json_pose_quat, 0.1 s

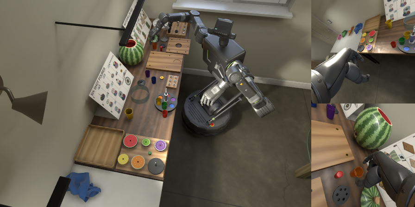R 340 -536 78, 0 0 -100, 100 3 0, 41, tips 15 8 124, 15 85 125, 6 43 75, -10 40 66, -21 39 60. L 433 349 320, 0 0 -100, -100 0 0, 33, tips 15 -13 125, 15 -80 126, 6 -43 74, -10 -41 66, -22 -39 59. Base. Camera 982 817 1314, -23 -50 -83, -89 46 -3
{"right": {"position": [0.340, -0.536, 0.078], "rotation": [0.001, -0.698, -0.716, 0.001], "gripper": 0.041, "thumb": [0.015, 0.008, 0.124], "index": [0.015, 0.085, 0.125], "middle": [0.006, 0.043, 0.075], "ring": [-0.010, 0.040, 0.066], "little": [-0.021, 0.039, 0.060]}, "left": {"position": [0.433, 0.349, 0.320], "rotation": [0.002, -0.706, 0.708, -0.001], "gripper": 0.033, "thumb": [0.015, -0.013, 0.125], "index": [0.015, -0.080, 0.126], "middle": [0.006, -0.043, 0.074], "ring": [-0.010, -0.041, 0.066], "little": [-0.022, -0.039, 0.059]}, "base": [0.000, 0.000, 0.000]}

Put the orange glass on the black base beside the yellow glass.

{"right": {"position": [0.339, -0.535, 0.075], "gripper": 0.040, "thumb": [0.015, 0.011, 0.124], "index": [0.015, 0.083, 0.125], "middle": [0.006, 0.044, 0.075]}, "left": {"gripper": 0.034, "index": [0.015, -0.079, 0.126], "ring": [-0.010, -0.040, 0.065], "little": [-0.021, -0.039, 0.059]}}
